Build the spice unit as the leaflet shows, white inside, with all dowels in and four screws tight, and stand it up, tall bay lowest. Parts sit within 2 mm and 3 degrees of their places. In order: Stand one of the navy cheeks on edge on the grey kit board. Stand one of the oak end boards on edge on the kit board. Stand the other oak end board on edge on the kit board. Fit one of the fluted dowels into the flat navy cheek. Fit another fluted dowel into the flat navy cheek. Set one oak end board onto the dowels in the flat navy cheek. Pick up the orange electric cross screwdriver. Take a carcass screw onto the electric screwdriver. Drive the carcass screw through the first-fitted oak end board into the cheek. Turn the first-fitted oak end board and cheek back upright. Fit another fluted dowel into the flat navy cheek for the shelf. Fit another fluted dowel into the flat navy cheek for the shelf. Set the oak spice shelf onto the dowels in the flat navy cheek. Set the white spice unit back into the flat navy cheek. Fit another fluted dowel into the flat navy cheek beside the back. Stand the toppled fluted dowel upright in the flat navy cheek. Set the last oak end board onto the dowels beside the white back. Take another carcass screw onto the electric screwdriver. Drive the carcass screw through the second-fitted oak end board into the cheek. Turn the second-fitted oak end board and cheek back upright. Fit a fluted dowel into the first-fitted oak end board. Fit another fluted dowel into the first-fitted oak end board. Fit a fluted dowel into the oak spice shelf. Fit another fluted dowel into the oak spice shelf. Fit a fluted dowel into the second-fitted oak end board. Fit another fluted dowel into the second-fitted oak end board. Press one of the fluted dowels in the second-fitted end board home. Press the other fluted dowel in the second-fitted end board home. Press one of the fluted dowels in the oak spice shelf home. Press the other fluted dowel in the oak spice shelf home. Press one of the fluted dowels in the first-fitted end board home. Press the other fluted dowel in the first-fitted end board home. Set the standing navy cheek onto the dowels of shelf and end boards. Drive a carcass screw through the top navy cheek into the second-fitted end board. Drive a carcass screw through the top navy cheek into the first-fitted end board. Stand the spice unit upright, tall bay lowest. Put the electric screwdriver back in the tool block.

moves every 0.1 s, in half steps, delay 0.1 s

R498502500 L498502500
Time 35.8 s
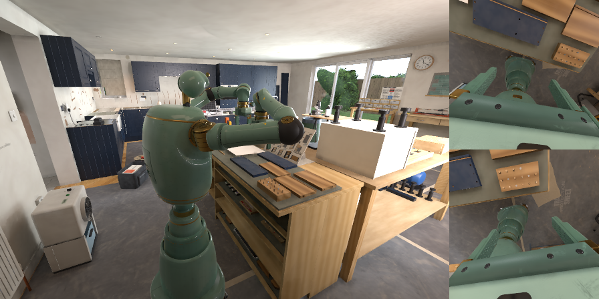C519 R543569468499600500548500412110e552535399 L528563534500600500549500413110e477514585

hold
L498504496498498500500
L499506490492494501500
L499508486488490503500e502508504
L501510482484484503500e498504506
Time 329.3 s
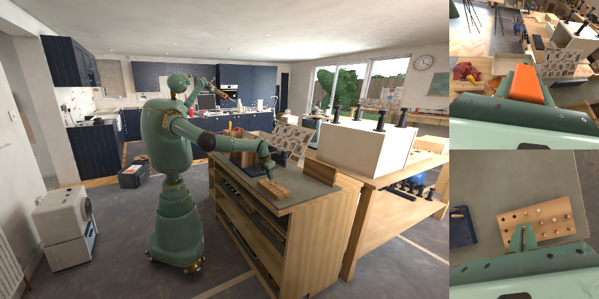C519 R564623488535593514538500408006e481559451 L499519707586549516517503401042e408550705

R457466597e512480507
R450488611
R450516613
R452536607
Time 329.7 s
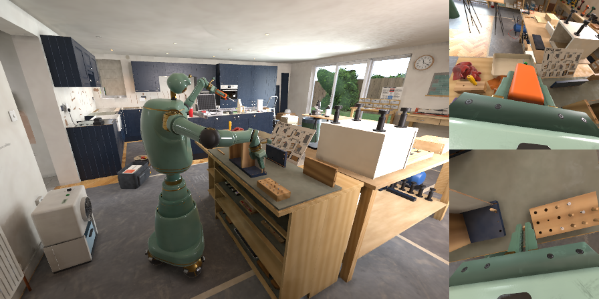C519 R555616509535593514538500408006e483555452 L499519708586549516517503401042e408550705

R460552585
R472554558
R484544533
R493532512
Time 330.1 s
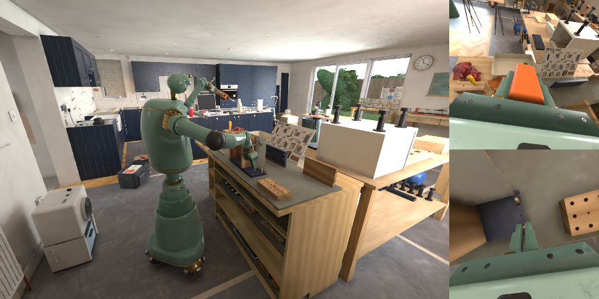C519 R548626526534593514539500408006e489560459 L499519708585549516517502401042e408550705

hold
hold
hold
hold
R498508498
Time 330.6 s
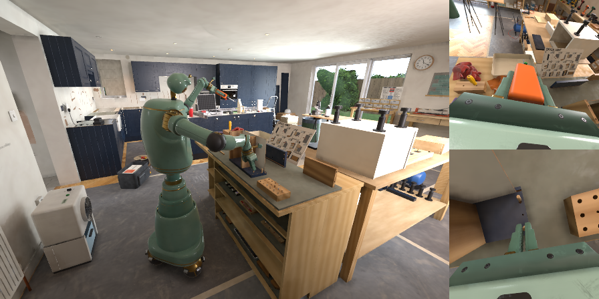C519 R548629527534593515539500408006e490562461 L499519708586549516517502401042e408550705

R496514498
R496516498
R496516498
R498518498
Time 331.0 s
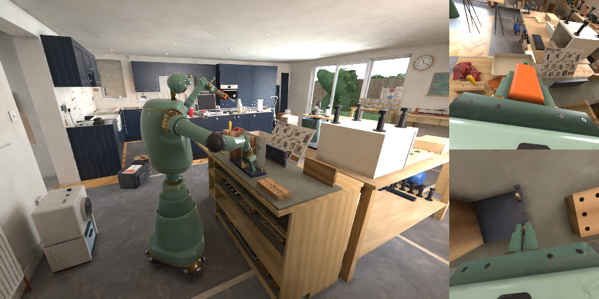C519 R547631526534593514539500408006e489563460 L499519708586549516517502401042e408550705

R498520498
R498520500
R500520500
R498520498
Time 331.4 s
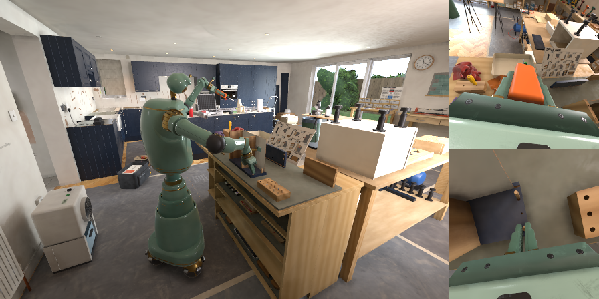C519 R547634526535593515539500408006e489564461 L499519708586549516517502401042e408550705

R500520498
hold
R500510498500500500515
R500510498500500500513
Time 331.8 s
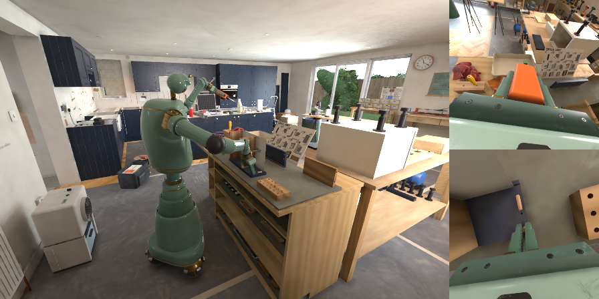C519 R547636526535593515539500408006e489565461 L499519708586549516517502401042e408550705

hold
hold
R500500500
R500484500
